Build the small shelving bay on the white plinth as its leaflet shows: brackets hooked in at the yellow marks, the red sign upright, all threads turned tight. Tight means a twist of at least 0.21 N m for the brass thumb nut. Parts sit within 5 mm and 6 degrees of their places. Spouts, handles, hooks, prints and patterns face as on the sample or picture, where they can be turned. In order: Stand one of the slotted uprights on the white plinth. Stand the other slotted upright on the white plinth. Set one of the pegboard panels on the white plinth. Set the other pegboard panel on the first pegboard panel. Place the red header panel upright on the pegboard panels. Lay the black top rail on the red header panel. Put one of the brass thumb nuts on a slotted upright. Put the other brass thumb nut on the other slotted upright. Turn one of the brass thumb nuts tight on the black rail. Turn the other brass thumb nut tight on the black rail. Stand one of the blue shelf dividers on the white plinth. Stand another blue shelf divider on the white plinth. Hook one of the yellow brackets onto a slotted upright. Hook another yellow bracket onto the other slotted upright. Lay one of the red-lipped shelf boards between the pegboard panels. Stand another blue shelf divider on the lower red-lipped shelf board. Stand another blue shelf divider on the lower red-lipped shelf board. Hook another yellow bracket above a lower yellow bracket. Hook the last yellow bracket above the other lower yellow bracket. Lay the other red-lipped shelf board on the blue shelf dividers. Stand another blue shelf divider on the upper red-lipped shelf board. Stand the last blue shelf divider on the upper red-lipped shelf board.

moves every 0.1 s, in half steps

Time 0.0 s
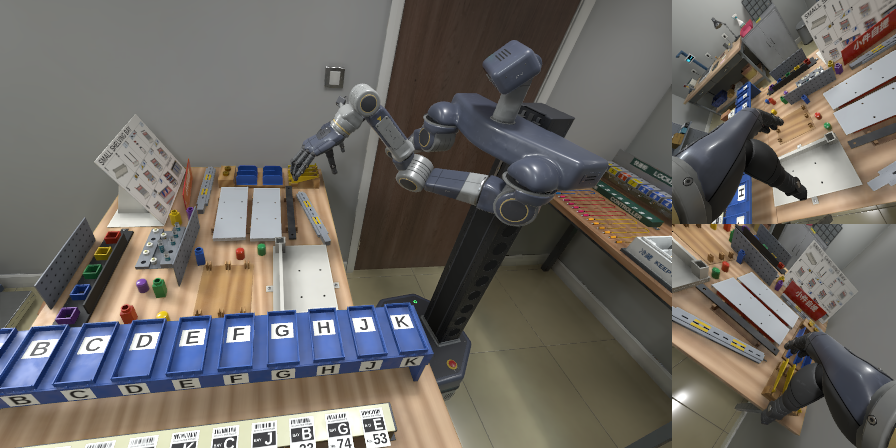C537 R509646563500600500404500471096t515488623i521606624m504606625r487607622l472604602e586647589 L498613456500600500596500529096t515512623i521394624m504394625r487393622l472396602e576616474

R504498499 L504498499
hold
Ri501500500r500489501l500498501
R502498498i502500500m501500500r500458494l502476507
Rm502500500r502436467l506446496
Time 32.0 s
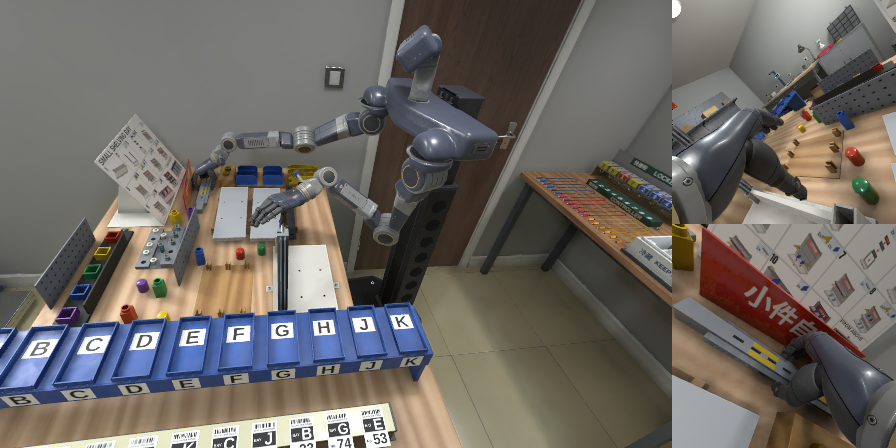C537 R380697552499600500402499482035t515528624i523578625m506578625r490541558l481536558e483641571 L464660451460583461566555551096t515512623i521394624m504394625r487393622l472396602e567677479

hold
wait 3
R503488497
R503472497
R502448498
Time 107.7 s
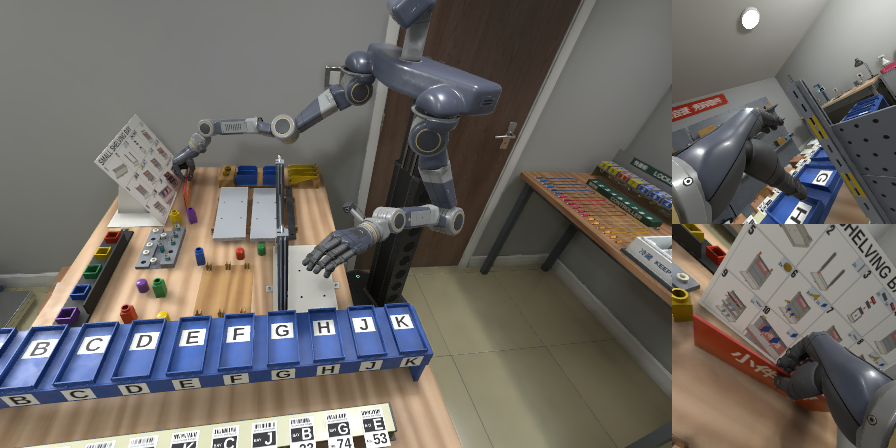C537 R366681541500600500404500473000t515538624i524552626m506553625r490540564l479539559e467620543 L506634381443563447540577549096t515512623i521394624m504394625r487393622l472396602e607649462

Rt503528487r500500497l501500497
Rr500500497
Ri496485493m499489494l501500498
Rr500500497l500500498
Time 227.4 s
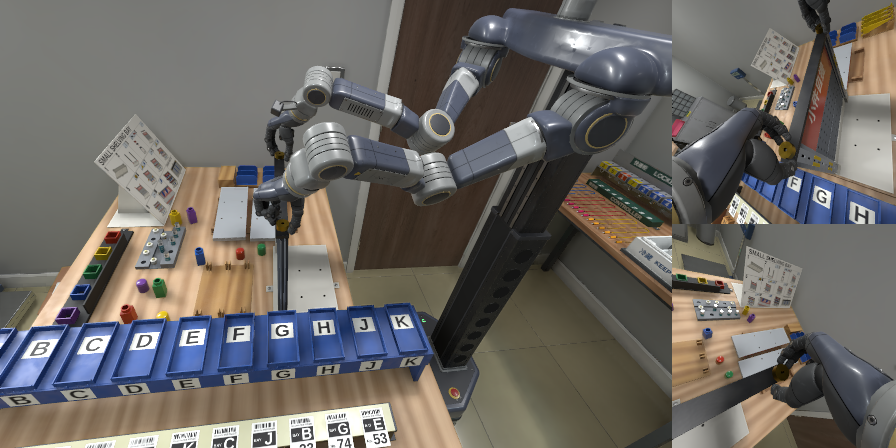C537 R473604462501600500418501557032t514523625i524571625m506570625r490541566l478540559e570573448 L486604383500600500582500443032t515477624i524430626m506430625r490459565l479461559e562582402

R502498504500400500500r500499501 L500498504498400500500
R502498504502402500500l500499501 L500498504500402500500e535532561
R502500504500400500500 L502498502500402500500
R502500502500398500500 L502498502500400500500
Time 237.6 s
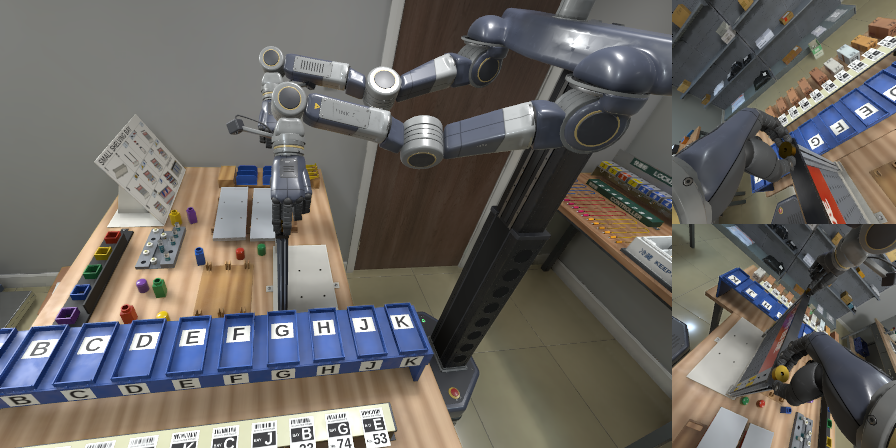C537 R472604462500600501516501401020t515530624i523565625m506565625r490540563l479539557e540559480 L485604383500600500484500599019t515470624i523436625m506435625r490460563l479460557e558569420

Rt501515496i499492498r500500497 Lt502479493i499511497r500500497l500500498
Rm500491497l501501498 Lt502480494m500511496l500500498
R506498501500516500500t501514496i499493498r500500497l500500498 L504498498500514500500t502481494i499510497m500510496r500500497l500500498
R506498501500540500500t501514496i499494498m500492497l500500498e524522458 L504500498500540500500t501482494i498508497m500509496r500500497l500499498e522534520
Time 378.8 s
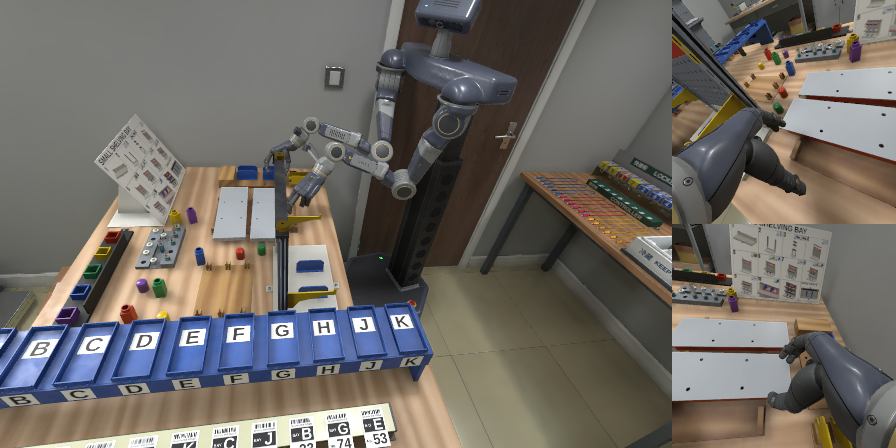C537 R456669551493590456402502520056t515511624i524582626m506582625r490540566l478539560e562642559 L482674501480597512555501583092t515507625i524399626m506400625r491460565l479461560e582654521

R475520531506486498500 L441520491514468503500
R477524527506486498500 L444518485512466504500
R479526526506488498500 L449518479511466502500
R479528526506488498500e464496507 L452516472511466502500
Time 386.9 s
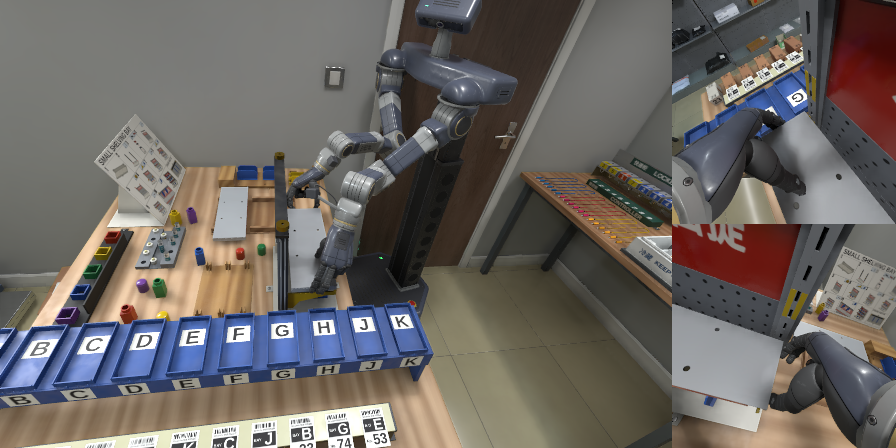C537 R491655470506595468400505496057t514510625i524583625m506582625r490540566l478539560e569625543 L505651395467593514499485599092t515507625i524399625m506400625r491460565l479461560e549627483

Rt521501499
Li499523502
R504494488496502501500t521502499 L494506516m500511501
R503496491i501500500 L492512513506504501500
R502500492497502502500 L491516511
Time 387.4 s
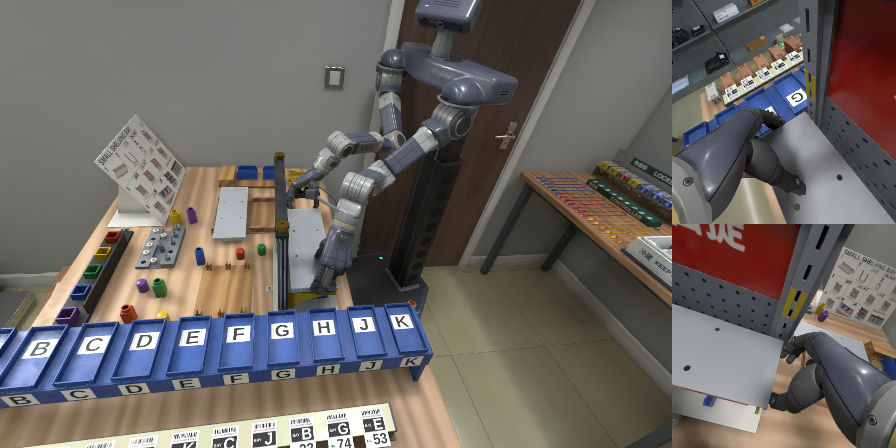C537 R490656470506595468400505496057t514511624i524583625m506582625r490540566l478539560e568625543 L505652395467593515499484599091t515507625i524401625m506401625r491460565l479461560e549627482

R500502493t520502499 L491516511504502502500m500509500
R501504494 L492516513504502502500m500508500
R503506493t518502499i500500501 L495518513i499520502m500507500
R504508492 L497518514i499519502m500506500
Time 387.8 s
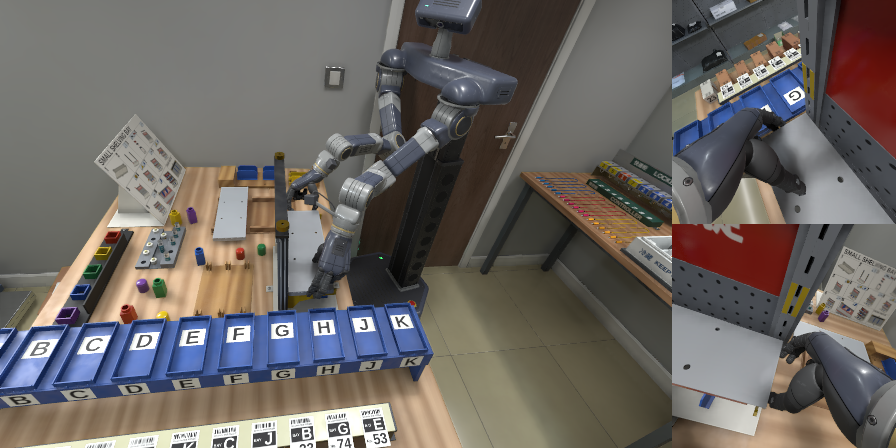C537 R489658470505595468400504496057t516511624i524583625m506582625r490540566l478539560e568626544 L504655394466593516499483599089t515507625i524402626m507403625r491460565l479461560e549628482

R504510492 L497516514i499518502m500505500
R504508492t517502500i500499500 L496514515m500504500
R502504492t516502500 L493512514i499517502
R500500493 L491508516i499517502m499503501
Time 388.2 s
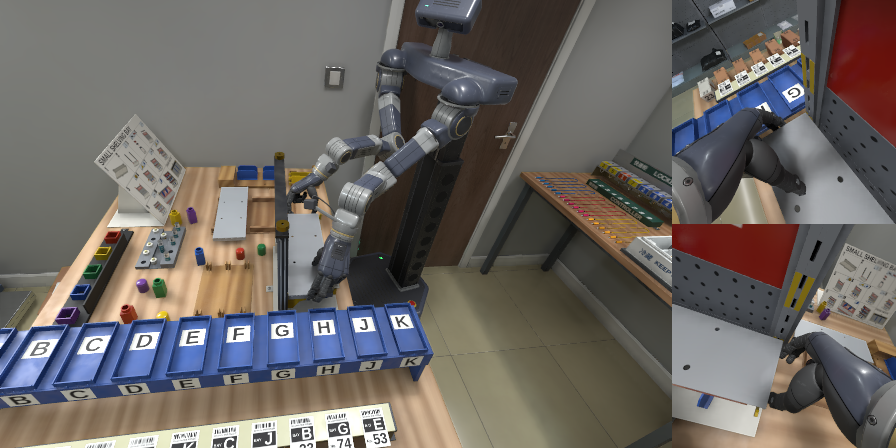C537 R489661470505595468400504496057t516511625i524583626m506582625r490540566l478539560e567627545 L504658394466593516499483599090t515507625i524402626m507402625r491460565l479461560e550629482

R502496492i500499499 L493504514i499517502
Rt509502500i500500499 Li499516502m499503500
Rt502506500i499498500m500498500r500500499l501500499 Lm500503500
Rt501508499i500497500m500496500r500500497l501500497
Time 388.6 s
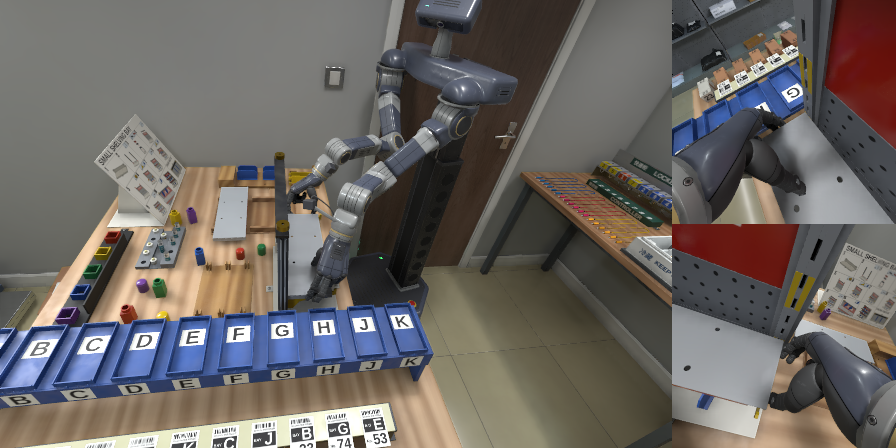C537 R489661470505595468400504496056t514511625i523582625m506582625r490540566l479539559e567627545 L503658394466593515499483599090t515507625i523402626m506402626r491460565l479461560e550629482

Rt502507500i500497500m500497500 Li499515502m500502500
R503496498498502501500t503504500m500499500r500500497 L497502509m500501500
R503496501t503501500i501499500m500501500r500500497l500500498 L497502507i500514502
R503496501t503499500m500502500 L498502504i500513502
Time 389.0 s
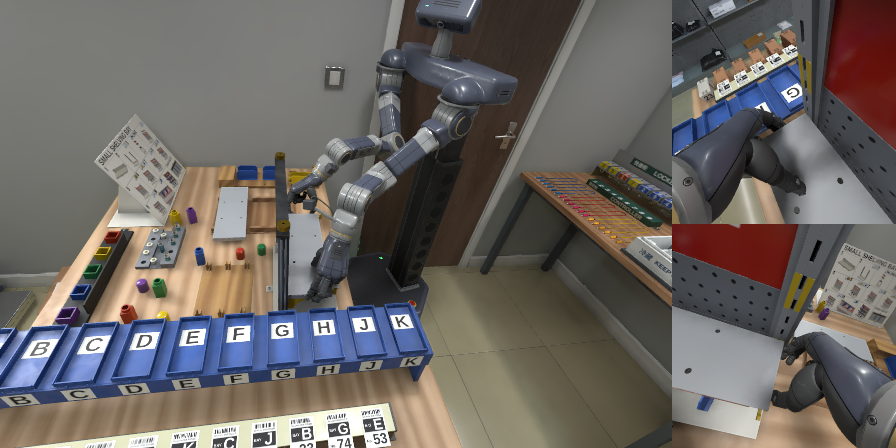C537 R489661470504595468400503497050t512515624i522581625m506579625r490540562l479540556e567627545 L503658394466593516499483599089t515507625i523403626m506402626r491460565l479461560e550629482

R502496503i501500500r500501499 L498502501i500511502m500498500
R502496503t503498500r500501501l500500501 L500502500m500497500
R502496506m500501500 L501502497i500506501
R502496506r500500502l500500502 L501500497i501504500
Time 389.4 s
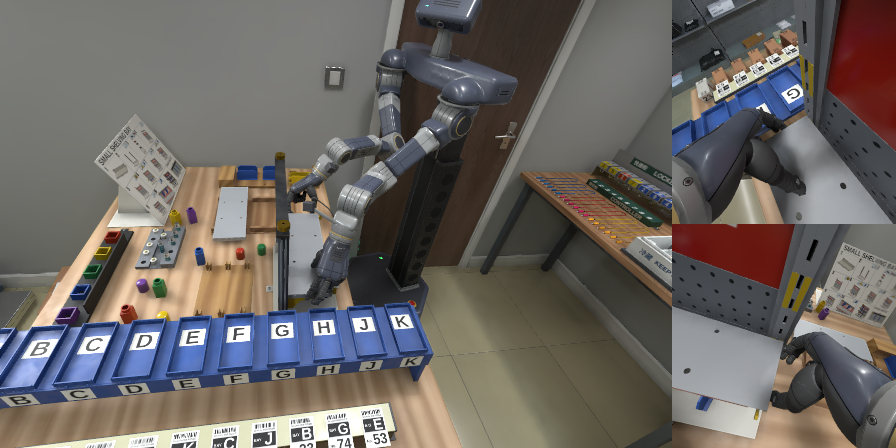C537 R489661471504594467400503497052t513514624i523581625m506581625r490541562l479540556e568627545 L503658393466593516500482598087t515507625i523409628m506400626r491460565l479461560e550628481

R500498507 L502500496i501501500
R501498509t501499500 L502498496i501498500
R499498510i500501500r500500501 L504496495i500495499
R501498509t500498500m500501500r500500502l500500502 L504496495i500492498
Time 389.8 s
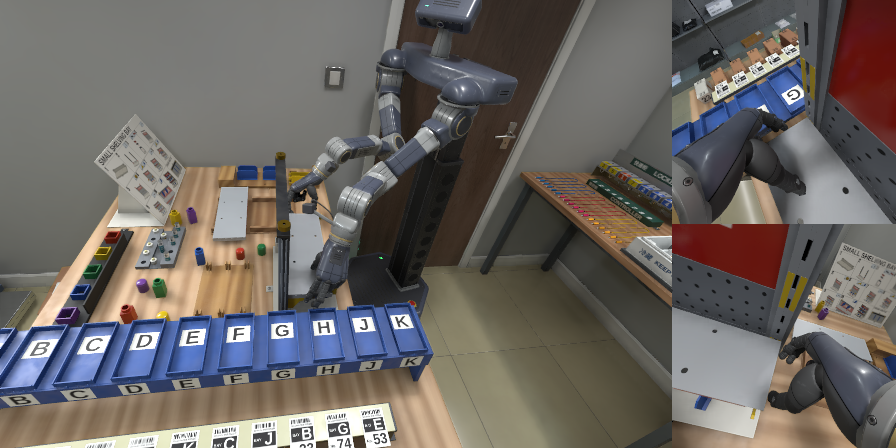C537 R489661472504594467400503497053t515513624i523581625m506581625r490541564l478540557e568628545 L503659391466593517500482598088t515507625i524408627m506400626r491460565l479461560e550627479

Li500492498
hold
Rr500499501
hold
R503498501
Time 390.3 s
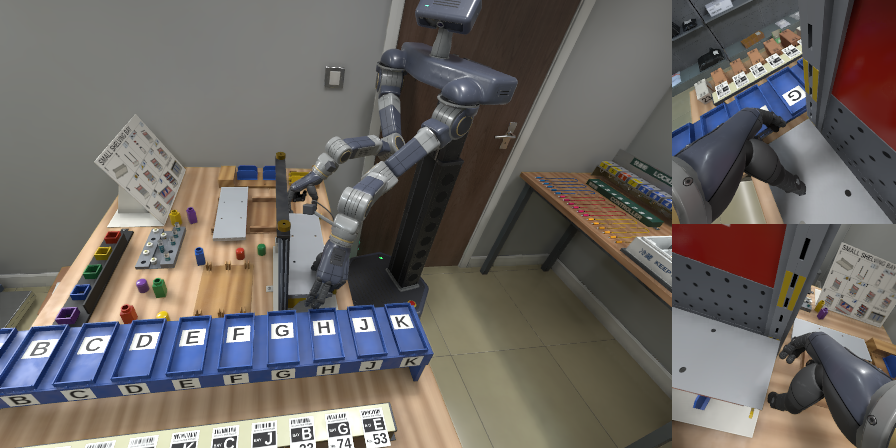C537 R489661472504594467400503497056t515511624i523582625m506582625r490540566l478540559e568628546 L503659391466593517500482598092t515507625i524400625m506400626r491460565l479461560e550627479

R502498496
R501498494
R501498494
R502498496
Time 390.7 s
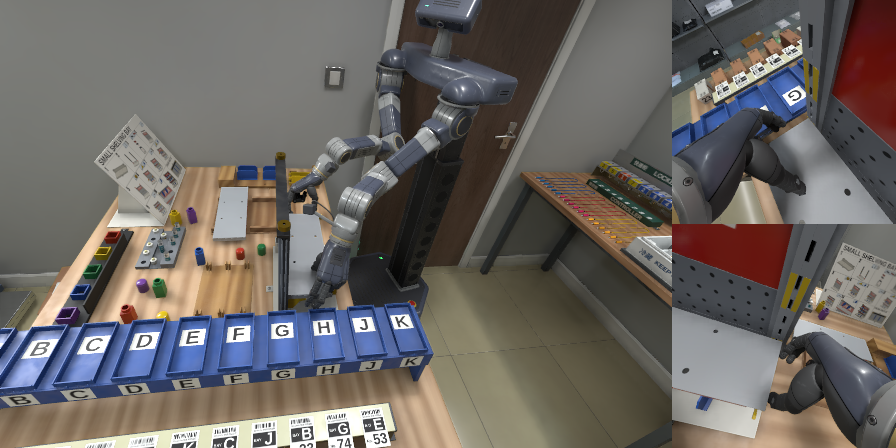C537 R489661471504594467400503497056t514511624i523582625m506582625r490540566l478540559e567627545 L503659391466593517500482598092t515507625i524400625m506400626r491460565l479461560e550627479

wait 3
Rt501500500
hold
R501500504t502500501
hold
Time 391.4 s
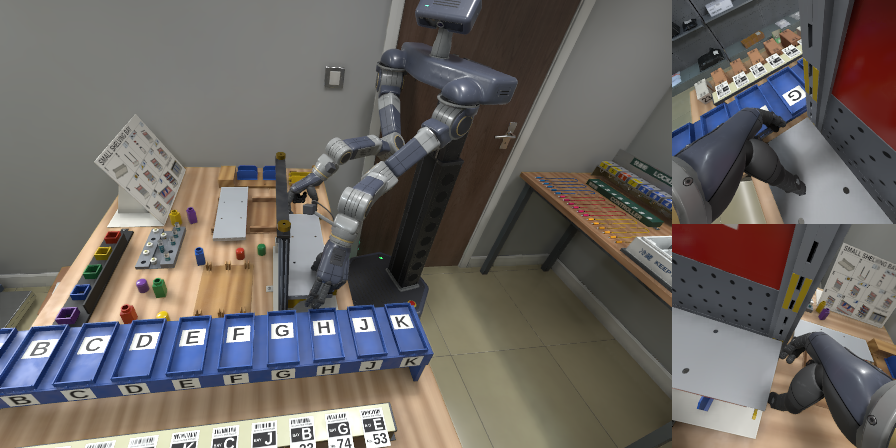C537 R489661470504594467400503497056t515511624i523582625m506582625r490540566l478540559e567627545 L503659391466593517500482598092t515507625i524400625m506400626r491460565l479461560e550627479

hold
hold
R501496512 L502494499
R499490520 L503488493
R502478518t500500499 L507474493
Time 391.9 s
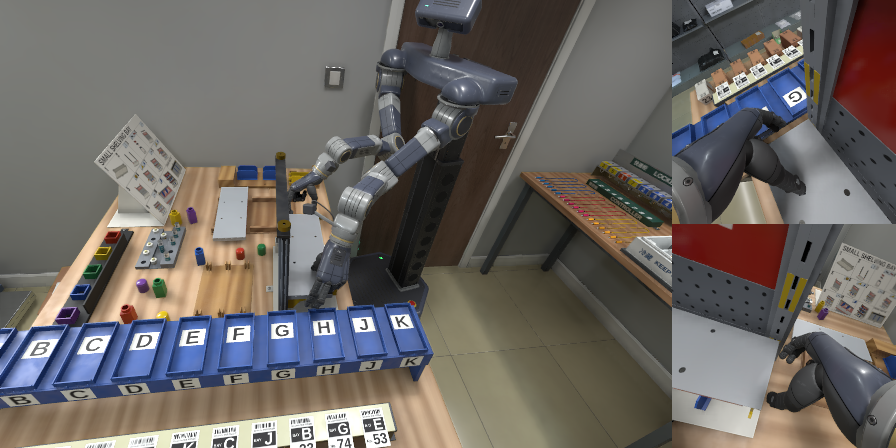C537 R489660472504594467400503497056t516511625i523582625m506582625r490540566l478540559e568628546 L503658390466593517500482598092t515507625i524400625m506400626r491460565l479461560e550626478

R509466513 L514466495
R519462511 L522464497
R523468513t499500500 L525468498
R517482510 L519480499
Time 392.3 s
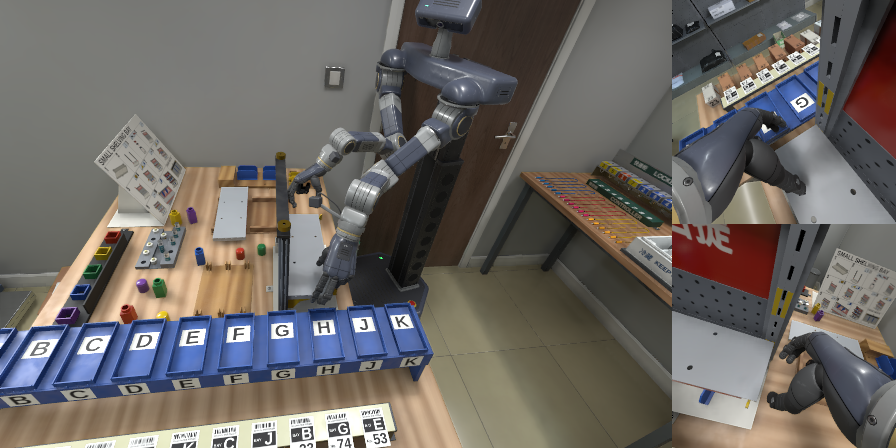C537 R492653474504594467400503497056t516511624i523582625m506582625r490540566l478540559e571628546 L507651388466593517500482598092t515507625i524400625m506400626r491460565l479461560e550624476

hold
L501498502
hold
hold
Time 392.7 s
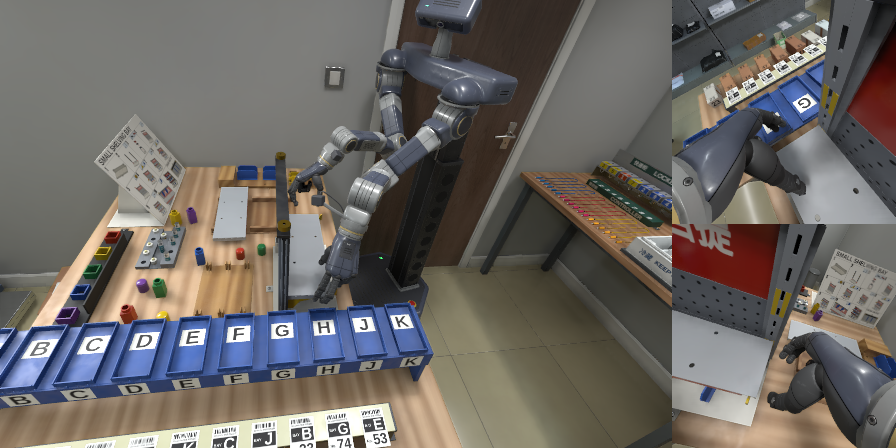C537 R492653475504594467400503497056t515511624i523582625m506582625r490540566l478540559e571628546 L508650388466593517500482598092t515507625i524400625m506400626r491460565l479461560e550624476

hold
hold
L502498506
hold
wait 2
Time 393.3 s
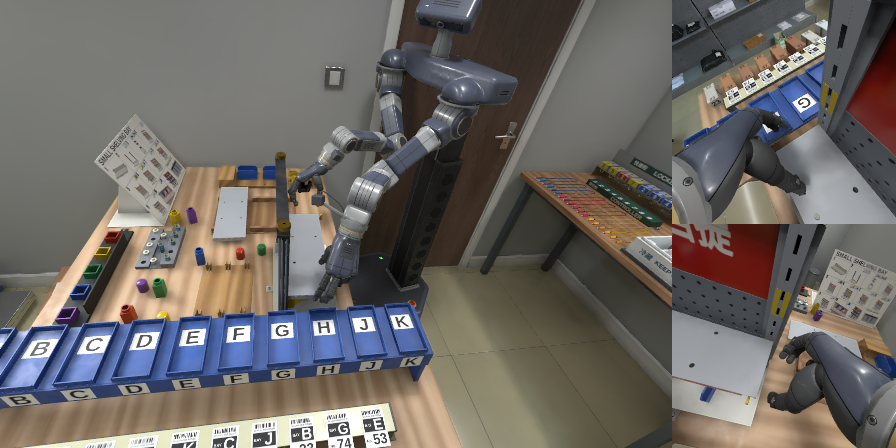C537 R492653475504594467400503497056t515511624i523582625m506582625r490540566l478540559e571628546 L508650388466593517500482598092t515507625i524400625m506400626r491460565l479461560e550624476

R496486508501500502500 L501492516498506501500t500493500i500508500m500508500
R489472512503500505500 L502484532496514501500t500489500i500512500m500511500
R482458520504500507500 L504478553493522500500t500490500i500511500m500511500
R476448526507498510500 L504472567493530500500t500491500i500511500m500512500
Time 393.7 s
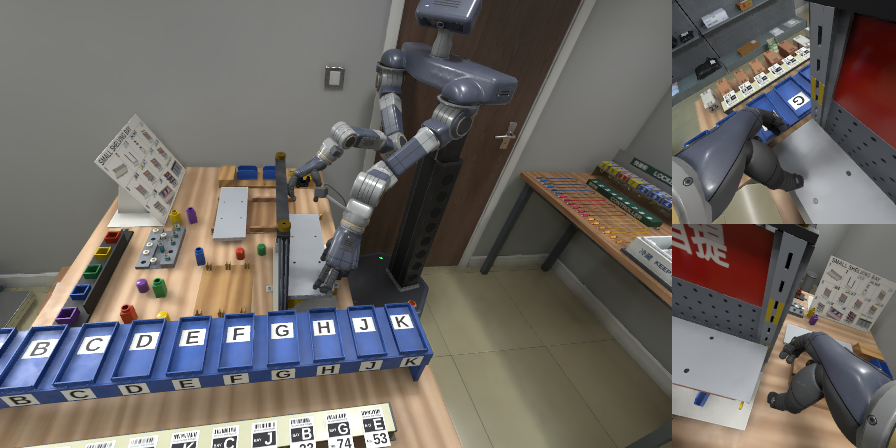C537 R490648477501595469400500497056t515511624i523582625m506582625r490540566l478540559e570627545 L509648394468593517510485598072t515497625i524411625m506410626r491460565l479461560e550627480

R473440528508498512500e491482487 L503472575493534500500t500490500i500512500m500512500
R472440531508498512500e490480485 L502474578490534499500t500490500i500512500m500512500
R471438529508498512500 L502476578490536499500t500491500i500512500m500512500
R471438529508500512500 L499478578493536500500t500491500i500512500m500513500
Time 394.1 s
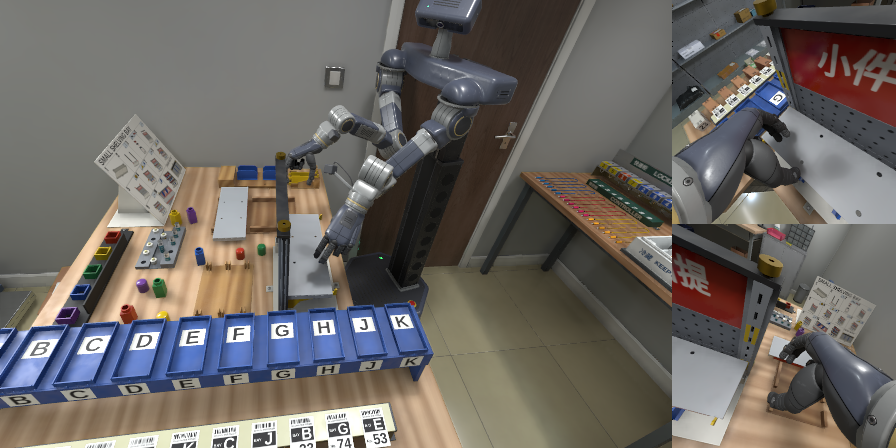C537 R483635483493597475400492495056t515511624i523582625m506582625r490540566l478540559e568623542 L509642411473594518535492593047t515486625i524425626m506424626r491460565l479461560e552634488

R471438529508500512500 L497482577493536500500t500491500i500512500m500512500
R470440530508498512500 L497484577491536501500t500490500i500506500m500506500
R469438528508498512500 L495486578491534501500t500489500i500504500m500504500
R469438528507500514500 L495490578493534500500t500493498i499505499m500505498l500500499
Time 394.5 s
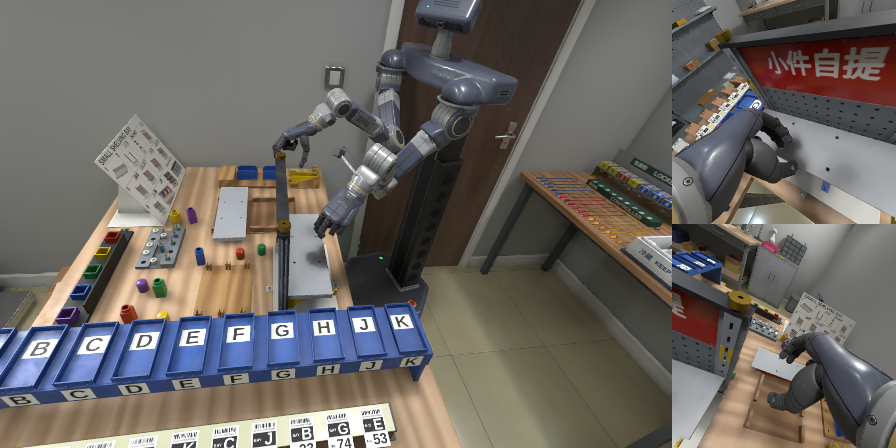C537 R476622489485597481402484494056t515511624i523582625m506582625r490540566l478540559e564619540 L508639427477596518558498581025t515475625i524435626m506435626r491460565l479461560e555639495

R471440529506500513500 L492492578493536500500t500497500i500501500m501502500e512514528
R470440530508498512500 L491494576491536501500t500495498i499502499m500503499e512514528
R469438528508498512500 L489498577490534499500t501488497i499505498m500505498r499499498l500500498
R469438528508498512500e478470488 L487502577490534499500t500499500i500499500m500499500r499500501l500500501
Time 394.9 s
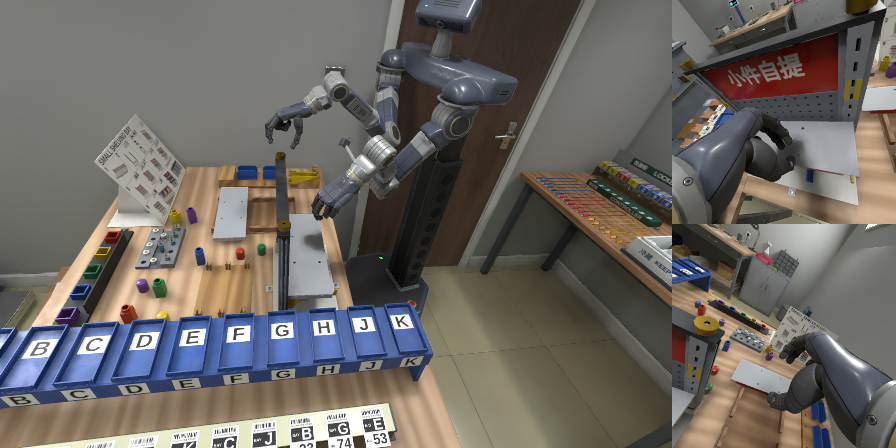C537 R469608495476596486404475492056t515511624i523582625m506582625r490540566l478540559e559614537 L506638444482597517577503563013t515467623i523439624m506440624r490460565l478461559e559643501

R469438528509498513500 L484504576493536500500
R469438528509500513500 L484506576493536500500
R469438526506500513500 L484508576491534501500
R469440528506498513500 L482512577491534501500
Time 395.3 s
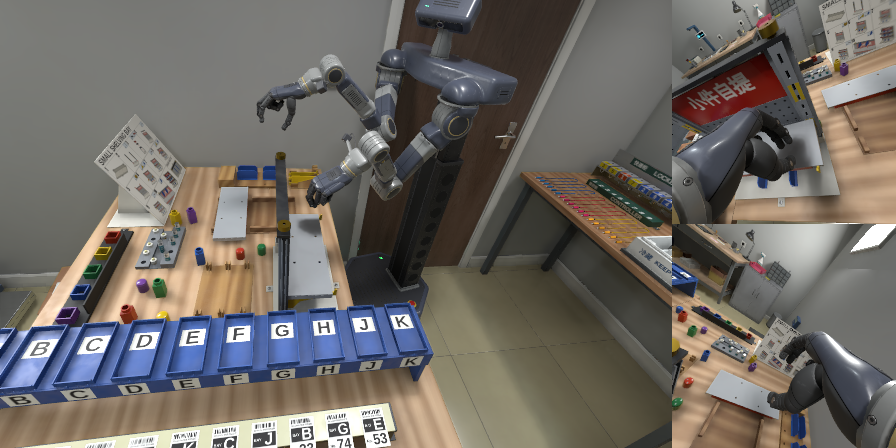C537 R461595500468594492406467489056t515511624i523582625m506582625r490540566l478540559e553608536 L502640460486598514591507540017t515470624i524437625m506437625r490460566l478461560e563646506

R469438528508498512500 L479514577491534501500
R469438528508500512500 L478516575490536499500
R469438528508500512500 L477520573490536499500
R467440527508498512500e473466499 L475524574493534500500
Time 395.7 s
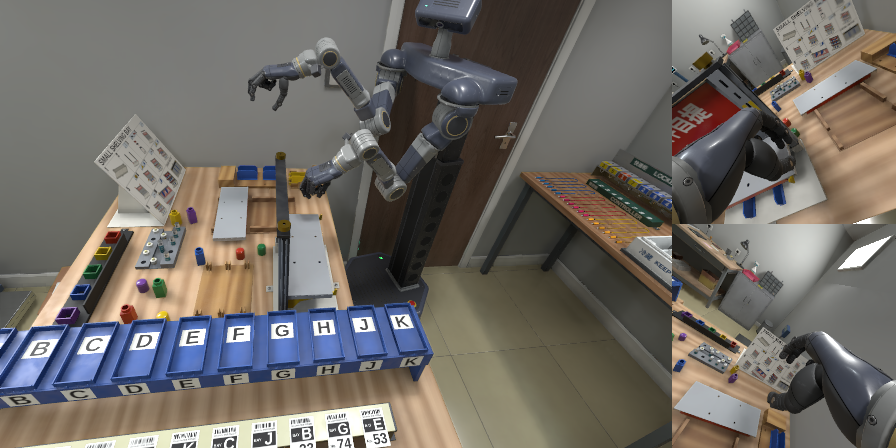C537 R453582506459591498410460486056t515511624i523582625m506582625r490540566l478540559e546601535 L498644476490599510599509514018t515470624i524437625m506437625r490460566l478461560e568649509

R467438527506498513500e476466500 L474526576491534501500
R469438528506498513500 L473528574491534501500
R470442527508498512500 L473528571491532501500
R474448525508500512500 L474526566493530500500
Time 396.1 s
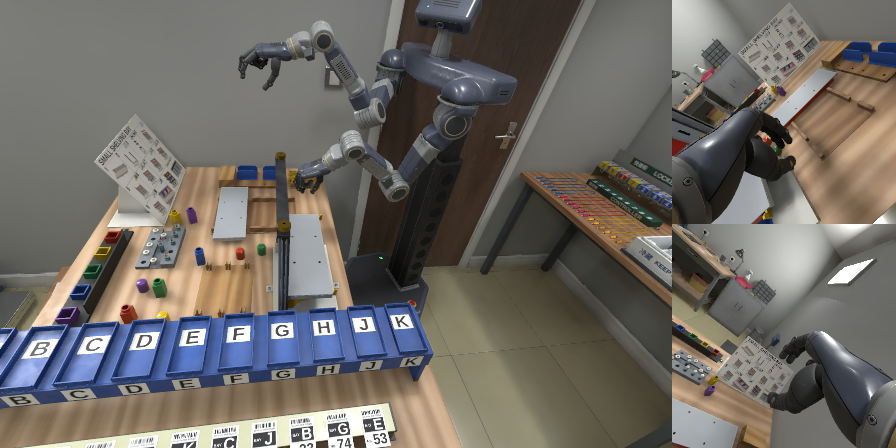C537 R446568512452588502414453482056t515511624i523582625m506582625r490540566l478540559e541594536 L491650491491599506599509488018t515470624i524437625m506437625r490460566l478461560e572651512

R479460519504500509500 L480522549496524501500
R487472513502500506500 L488514532497516502500
R496486508502500503500 L496506515
Le496496508
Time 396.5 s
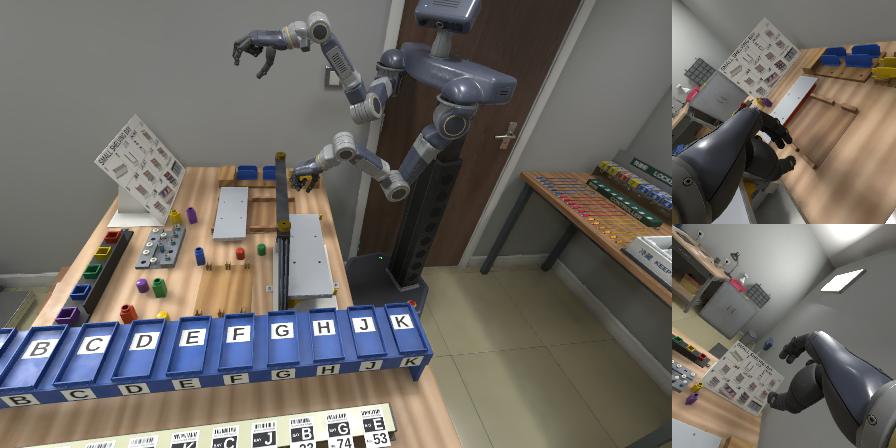C537 R442562515448585505416449481056t515511624i523582625m506582625r490540566l478540559e537591536 L488654499492600504596509475018t515470624i524437625m506437625r490460566l478461560e573651513

L501498502500500500500
hold
hold
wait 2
L502500499
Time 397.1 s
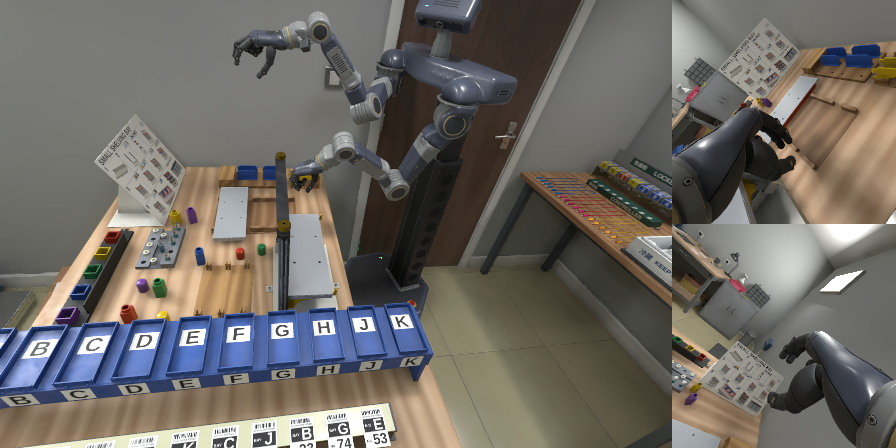C537 R442562515447585505416449481056t515511624i523582625m506582625r490540566l478540559e537591536 L488654499492600504596509475018t515470624i524437625m506437625r490460566l478461560e572651514

R502498503
hold
hold
B502500496
B508502485
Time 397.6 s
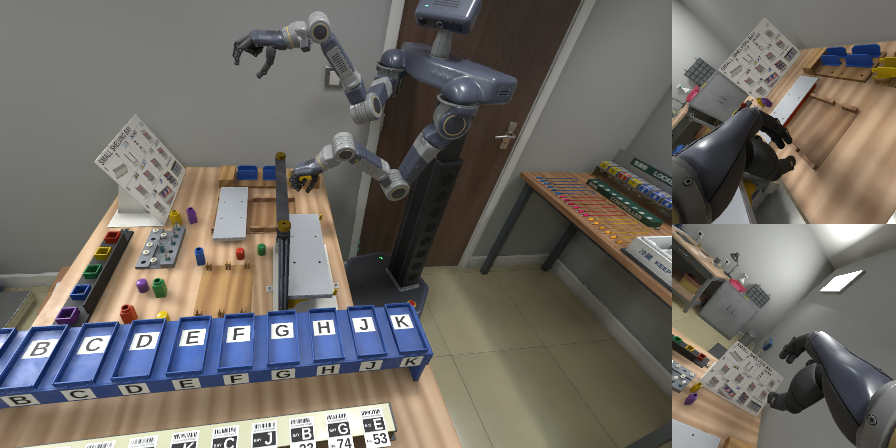C537 R442562515447585505416449481056t515511624i523582625m506582625r490540566l478540559e537591537 L488654499492600504596509475018t515470624i524437625m506437625r490460566l478461560e572651514

B517504469
B525505453
B531506442
B535507435
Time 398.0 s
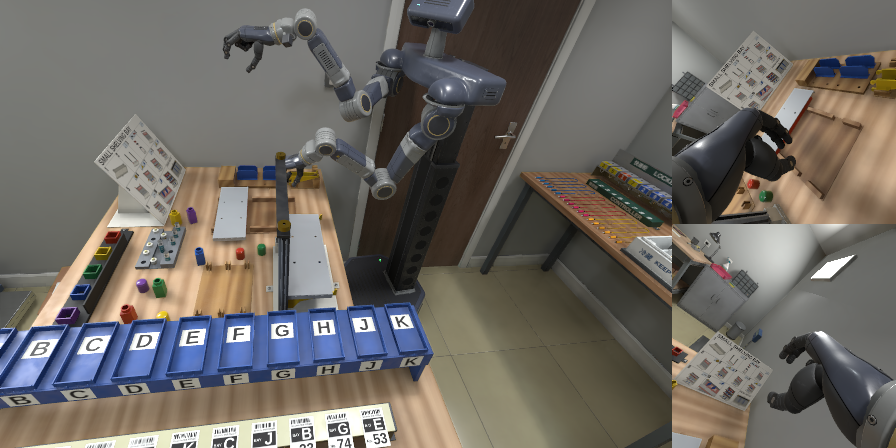C537 R428562531448585512414449492056t515511624i523582625m506582625r490540566l478540559e525591540 L472654509492600505592509463018t515470624i524437625m506437625r490460566l478461560e557651513

L501498504 B537507431
B536506432
B532505439
B527505449
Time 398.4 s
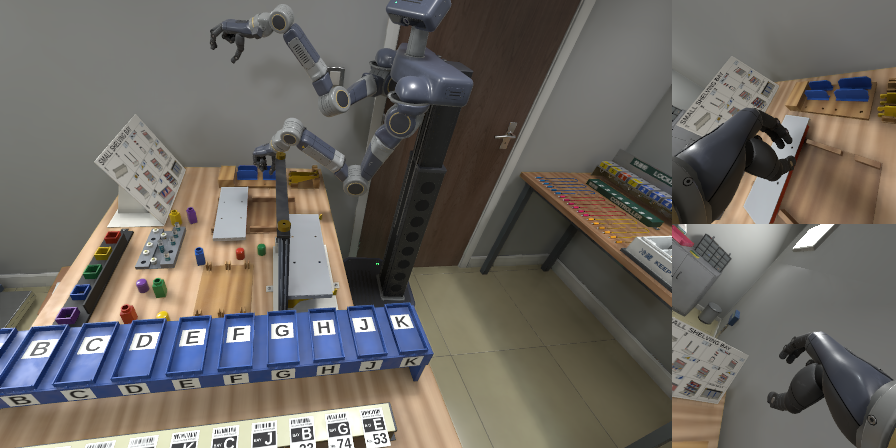C537 R411562559452585522414449510056t515511624i523582625m506582625r490540566l478540559e509591548 L449654529494600507583509445018t515470624i524437625m506437625r490460566l478461560e534651515

B520504462
B512503477
hold
hold
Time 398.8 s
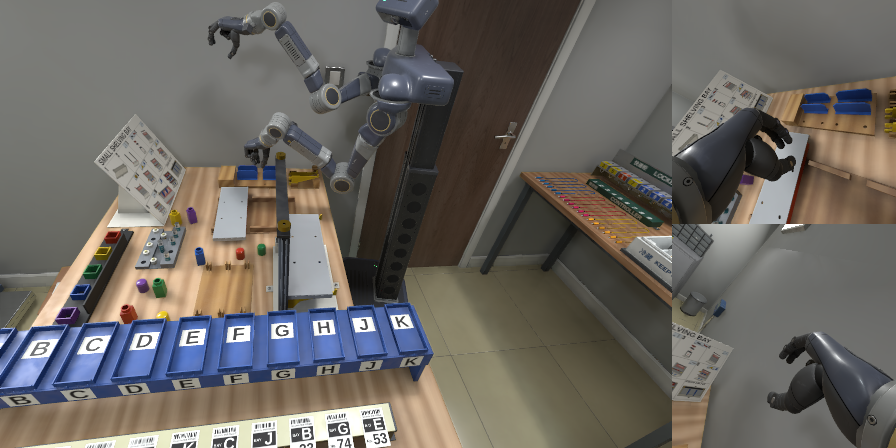C537 R406562571454585526415449516056t515511624i523582625m506582625r490540566l478540559e503591552 L442654538495600507578509438018t515470624i524437625m506437625r490460566l478461560e525651518

hold
hold
hold
hold
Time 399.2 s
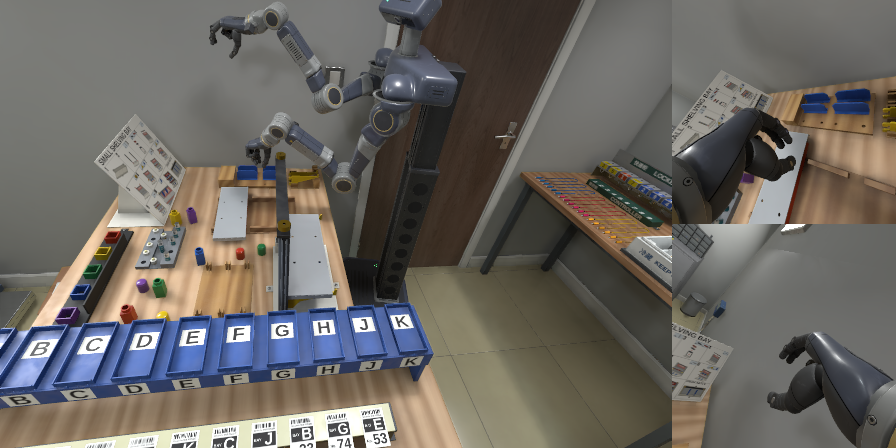C537 R407562571454585526416449516056t515511624i523582625m506582625r490540566l478540559e503591553 L443654538494600507578509439018t515470624i524437625m506437625r490460566l478461560e525651518

hold
hold
hold
hold
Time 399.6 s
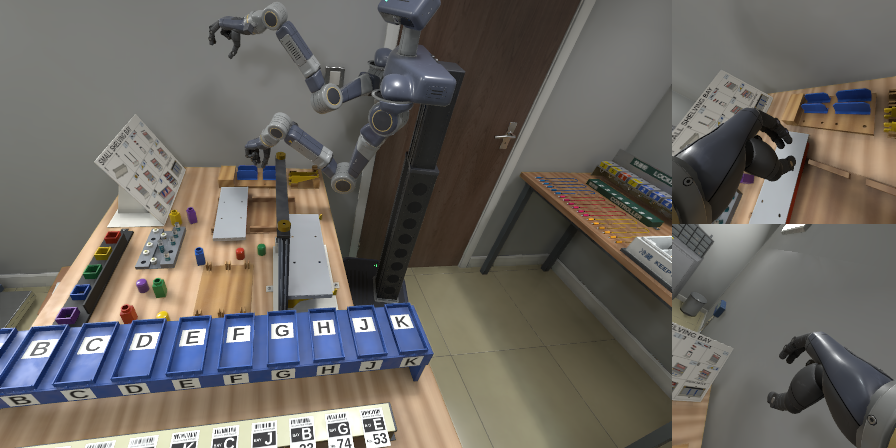C537 R407562571454585526415449516056t515511624i523582625m506582625r490540566l478540559e503591552 L442654538494600507578509439018t515470624i524437625m506437625r490460566l478461560e525651518

L502500501
R501506503e498506503 L500506500e497506501
R501510503 L502510501e497510501
R503508502
